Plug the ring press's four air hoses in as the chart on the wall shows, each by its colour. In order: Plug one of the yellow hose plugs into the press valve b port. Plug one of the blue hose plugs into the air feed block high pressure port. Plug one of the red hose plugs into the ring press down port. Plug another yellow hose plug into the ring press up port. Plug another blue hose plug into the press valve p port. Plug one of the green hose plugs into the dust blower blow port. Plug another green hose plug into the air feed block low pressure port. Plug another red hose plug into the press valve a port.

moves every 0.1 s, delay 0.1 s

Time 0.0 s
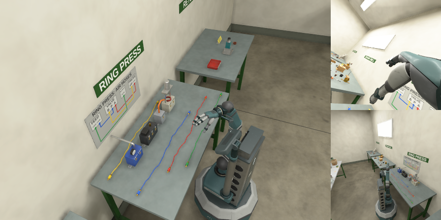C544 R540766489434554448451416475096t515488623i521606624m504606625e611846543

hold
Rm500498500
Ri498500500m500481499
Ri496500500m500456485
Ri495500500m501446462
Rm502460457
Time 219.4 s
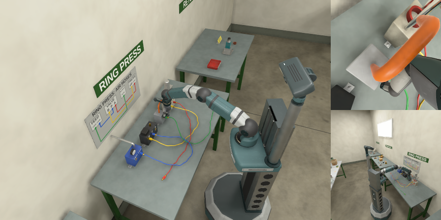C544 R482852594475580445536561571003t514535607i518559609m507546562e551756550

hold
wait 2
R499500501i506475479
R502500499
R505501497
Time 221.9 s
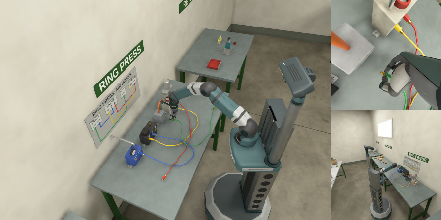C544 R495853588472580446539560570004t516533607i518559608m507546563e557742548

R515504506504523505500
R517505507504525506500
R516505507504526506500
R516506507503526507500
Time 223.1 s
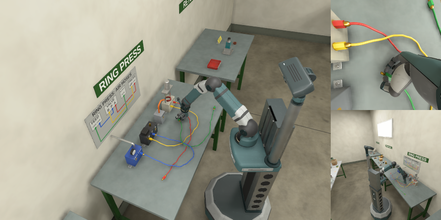C544 R507860596431572495567567531004t514534607i518559608m507546563e564734548

R500502500500500500500t499499499i506499499
R499501500t499497499i504502499
R499499499t499495500i503504500
Rt501493500i499510500m500499505
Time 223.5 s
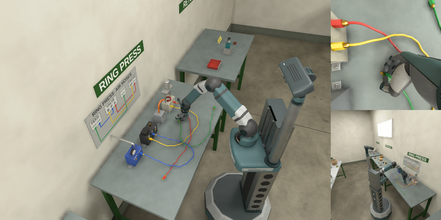C544 R508861597431572495568567531005t514532606i524558607m506546563e564735549

R500496500t502496500i495511500m500499506
R500489500t503498500i493509500m500500506
R500481499500499500500i493506501m500500506
R499475500502495500500i496500500m500499505
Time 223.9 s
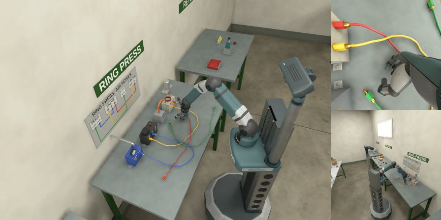C544 R508858597431572495567567531016t515526606i520569607m507545568e565733548

R499474501504489500500t501500500i499497500m500499504
R499477501506482499500
R500480501508477499500i500498500
R499481502509475498500
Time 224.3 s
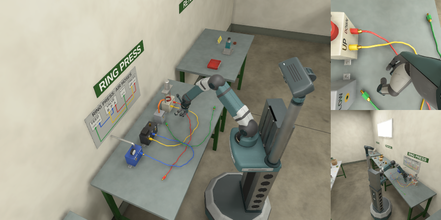C544 R507848596432572488562565544015t517526606i517568607m507544574e569727545

R499482502509475498500
R498484501509475498500
R498485500509477498500
R499487500508481498500
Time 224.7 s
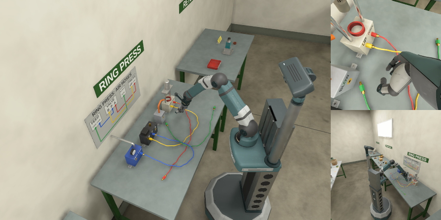C544 R507841597440576475542557571015t517526606i517568608m507544574e572723543

R499490500506485498500
R499494500503492499500
hold
hold
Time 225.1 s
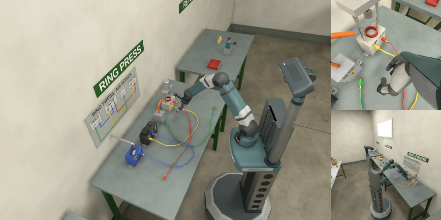C544 R507837597448580470527549583015t517526606i517568608m507544574e574721541

R500500500500500500500
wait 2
R499500499503494499500
R499500497506486498500
R498500495509479497500
